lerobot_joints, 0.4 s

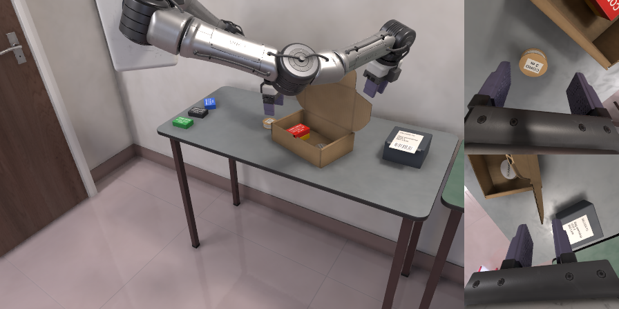R joints 64 13 -50 50 64 -97 -94, 663 -137 251, -13 22 -97, 86 52 0, 30. L joints 39 33 -73 107 46 -89 36, 396 121 96, 0 0 -100, -53 -85 0, 80. Torso joints 431. Camera 197 -1149 753, 1 83 -56, 99 -7 -9
{"right_j1.pos": 63.9, "right_j2.pos": 12.8, "right_j3.pos": -50.1, "right_j4.pos": 49.7, "right_j5.pos": 64.2, "right_j6.pos": -97.3, "right_j7.pos": -93.8, "right_grip.pos": 32, "left_j1.pos": 38.6, "left_j2.pos": 33.2, "left_j3.pos": -73.0, "left_j4.pos": 107.4, "left_j5.pos": 46.0, "left_j6.pos": -88.7, "left_j7.pos": 35.9, "left_grip.pos": 85, "t1.pos": 431.5}

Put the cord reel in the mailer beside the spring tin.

{"right_j1.pos": 63.9, "right_j2.pos": 12.8, "right_j3.pos": -50.1, "right_j4.pos": 49.7, "right_j5.pos": 64.2, "right_j6.pos": -97.3, "right_j7.pos": -93.8, "right_grip.pos": 32, "left_j1.pos": 34.9, "left_j2.pos": 36.3, "left_j3.pos": -72.0, "left_j4.pos": 108.7, "left_j5.pos": 43.9, "left_j6.pos": -86.5, "left_j7.pos": 40.6, "left_grip.pos": 85, "t1.pos": 431.4}
